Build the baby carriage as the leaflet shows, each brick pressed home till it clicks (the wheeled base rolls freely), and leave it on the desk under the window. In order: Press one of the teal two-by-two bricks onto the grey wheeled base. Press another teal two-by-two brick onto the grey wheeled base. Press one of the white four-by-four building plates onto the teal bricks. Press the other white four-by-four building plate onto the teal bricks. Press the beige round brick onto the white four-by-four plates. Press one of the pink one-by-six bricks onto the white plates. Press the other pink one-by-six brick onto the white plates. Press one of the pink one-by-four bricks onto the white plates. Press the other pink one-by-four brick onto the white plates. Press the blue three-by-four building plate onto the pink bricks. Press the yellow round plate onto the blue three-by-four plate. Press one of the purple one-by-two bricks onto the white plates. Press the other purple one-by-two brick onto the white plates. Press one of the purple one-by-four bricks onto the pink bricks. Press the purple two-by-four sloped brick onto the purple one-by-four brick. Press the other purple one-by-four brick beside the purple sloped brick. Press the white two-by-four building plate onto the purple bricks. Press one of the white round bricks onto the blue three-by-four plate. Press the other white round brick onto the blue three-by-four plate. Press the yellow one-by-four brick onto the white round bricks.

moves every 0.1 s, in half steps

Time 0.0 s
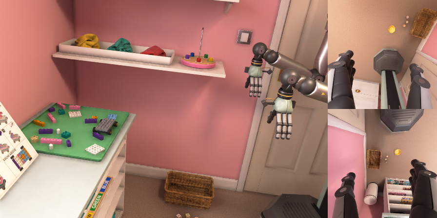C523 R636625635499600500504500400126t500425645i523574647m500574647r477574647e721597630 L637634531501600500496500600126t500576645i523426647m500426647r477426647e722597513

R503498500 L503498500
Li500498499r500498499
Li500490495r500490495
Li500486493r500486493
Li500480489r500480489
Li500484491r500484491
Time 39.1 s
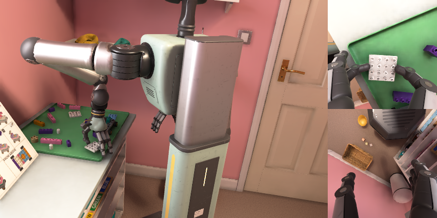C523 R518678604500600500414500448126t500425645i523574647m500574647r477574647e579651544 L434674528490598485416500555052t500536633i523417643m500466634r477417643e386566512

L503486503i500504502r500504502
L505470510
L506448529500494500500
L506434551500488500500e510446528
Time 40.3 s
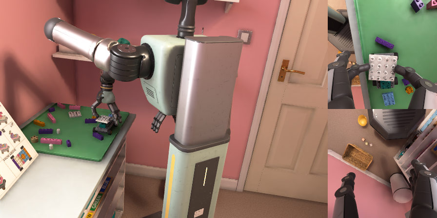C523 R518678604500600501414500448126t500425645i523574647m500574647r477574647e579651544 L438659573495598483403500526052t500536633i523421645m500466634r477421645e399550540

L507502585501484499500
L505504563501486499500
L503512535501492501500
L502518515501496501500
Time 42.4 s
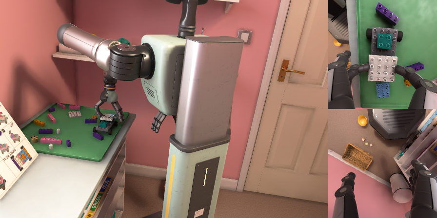C523 R518679604499600501414500448126t500425645i523574647m500574647r477574647e579651544 L439666589497598483401499515053t500536632i523422645m500466633r477422645e405556550

hold
hold
hold
hold
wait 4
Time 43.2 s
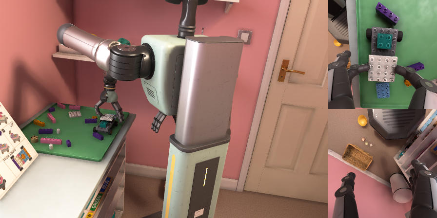C523 R518678604499600501414500448126t500425645i523574647m500574647r477574647e579651544 L439666589497598483401500515053t500536632i523422645m500465633r477422645e405556550

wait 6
Lt500480493i500501500m500530488r500501500
hold
hold
hold
L501522493
hold
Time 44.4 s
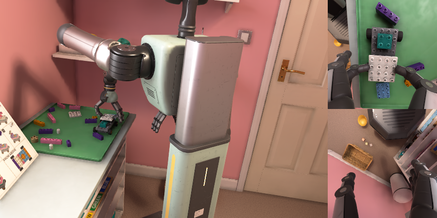C523 R518678604499600501414500448126t500425645i523574647m500574647r477574647e579651544 L439666589497598483401500515053t500537631i523423645m500465633r477423645e405556550

hold
Lt500480494m500529489
hold
hold
hold
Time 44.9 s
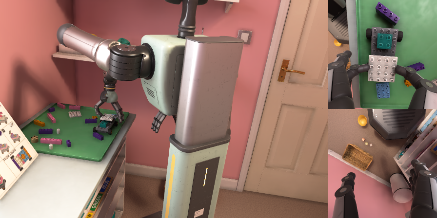C523 R518678604499600501414500448126t500425645i523574647m500574647r477574647e579651544 L439666589497598483401500515053t500536631i523423645m500465632r477423645e405556550

hold
hold
hold
hold
hold
hold
Lt500481494m500528490
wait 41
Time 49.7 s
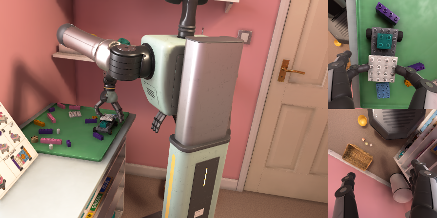C523 R518678604499600501414500448126t500425645i523574647m500574647r477574647e579651544 L439666589497598483401500515054t500536631i523423645m500465632r477423645e405556550

L501518493t500482495m500527491
L501508493t500491498m500514497
L503496494t500501500m500501500
L503492494t500501501m500500501
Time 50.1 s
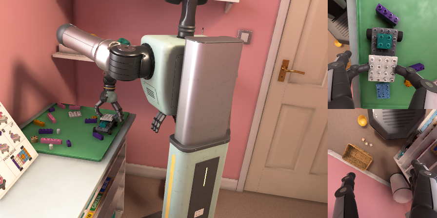C523 R518679604500600500414500448126t500425645i523574647m500574647r477574647e579651544 L439666589498598482401500515053t500537631i523423645m500466633r477423645e405556550

L503490497m500499502
L501488499t500501502m500498502
R501500499 L500488500t500502504i500489494m500496505r500489494
L490480505503498500500i500486493m500497504r500486493
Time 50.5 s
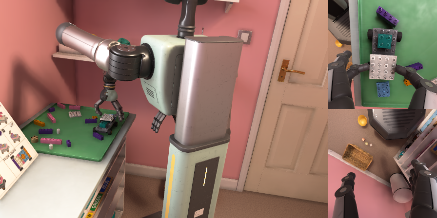C523 R518678604500600500414500448126t500425645i523574647m500574647r477574647e579651544 L439663588498598482401501515057t500538633i523421644m500463635r477421644e405555549

L475472513506492500500t500499501i500482490m500501500r500482490e492476485
L455472524508486500500t500498499i500485490r500485490e488480481
L440476534511482499500i500489491r500489491
L430486539514480499500i500493494r500493494
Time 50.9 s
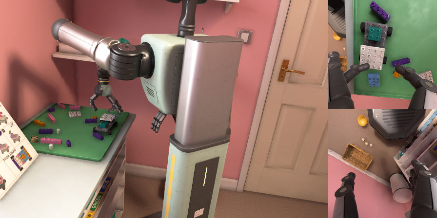C523 R518678605500600500414500448126t500425645i523574647m500574647r477574647e579650544 L430658594500599488400500506055t500538635i523402633m500464636r477402633e401551545

L429494541516478501500
L429498541514478502500i500497498r500497498
L430498542514478502500
L430500542514478502500
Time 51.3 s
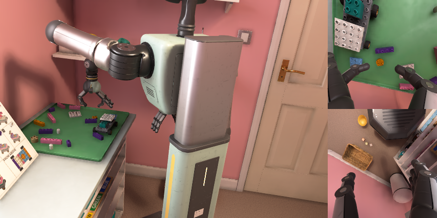C523 R518678604500600500414500448126t500425645i523574647m500574647r477574647e579650544 L414657604500600499401500489055t500537633i523397629m500465635r477397629e398552540

L430500539514480502500
L429506541516478503500e499508499
L431516541514478505500e503516508
L434536540514480505500
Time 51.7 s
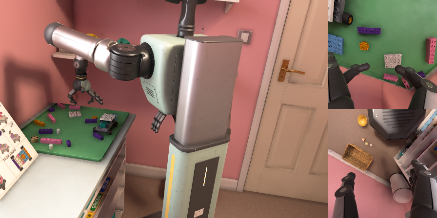C523 R518678604500600501414500448126t500425645i523574647m500574647r477574647e579651544 L398659613498600509404500473055t500537634i523397629m500465635r477397629e397555540

L440554537513482506500
L452552527509484505500
L470536519507490504500
L488516508
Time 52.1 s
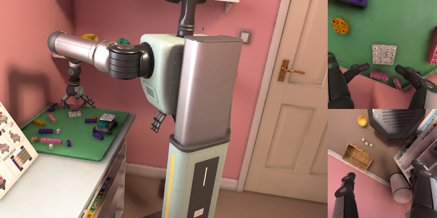C523 R518679605500600500414500448126t500425645i523574647m500574647r477574647e579650544 L387669620494599515407500462055t500537634i523397629m500465635r477397629e399563543

L499504501501498501500
hold
hold
hold
hold
